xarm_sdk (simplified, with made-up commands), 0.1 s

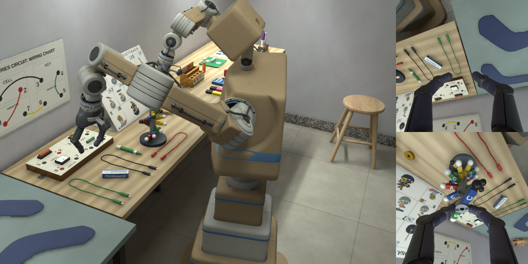R 409 -176 216, 33 16 -93, -44 90 0, 19, tips 0 -18 145, 0 18 146. L 467 298 241, 18 -10 -98, 49 87 0, 38, tips 0 28 146, 0 -27 147. Base. Camera -48 1312 910, 15 -86 -49, -98 -19 3
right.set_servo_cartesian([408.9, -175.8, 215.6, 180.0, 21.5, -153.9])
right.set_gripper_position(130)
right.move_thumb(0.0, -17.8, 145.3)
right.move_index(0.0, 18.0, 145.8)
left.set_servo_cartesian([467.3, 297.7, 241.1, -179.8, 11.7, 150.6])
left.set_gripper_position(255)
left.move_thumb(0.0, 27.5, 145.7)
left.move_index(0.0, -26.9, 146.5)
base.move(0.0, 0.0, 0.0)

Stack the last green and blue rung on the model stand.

right.set_servo_cartesian([408.0, -176.4, 208.4, 180.0, 21.5, -153.9])
right.set_gripper_position(26)
right.move_thumb(0.0, -8.4, 141.6)
right.move_index(0.0, 4.0, 141.0)
left.set_servo_cartesian([467.2, 297.6, 241.1, -179.8, 11.8, 150.6])
left.set_gripper_position(256)
left.move_thumb(0.0, 27.0, 145.7)
left.move_index(0.0, -27.6, 146.5)
base.move(0.0, 0.1, 0.0)
